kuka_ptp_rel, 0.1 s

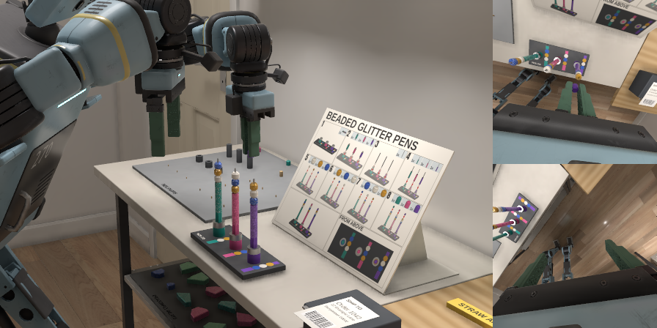R joints 142 57 -86 110 -67 109 -123, 424 -289 1134, 0 0 -100, 0 -100 0, 110. L joints 132 -2 -92 63 103 -95 101, 539 -55 1053, 3 2 -100, 58 -82 0, 12. Torso joints 408. Base. Camera 688 -1443 1454, -11 95 -30, 99 11 0

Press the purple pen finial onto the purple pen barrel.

R: PTP_REL {A1 0.13, A2 0.02, A3 0.08, A4 -0.08, A5 0.06, A6 0.12, A7 -0.05}
L: PTP_REL {A1 -0.40, A2 -0.29, A3 -0.41, A4 -0.36, A5 -0.03, A6 0.61, A7 -0.13}
L: GRIP(0.0)
SET_torso({t1 -0.9})
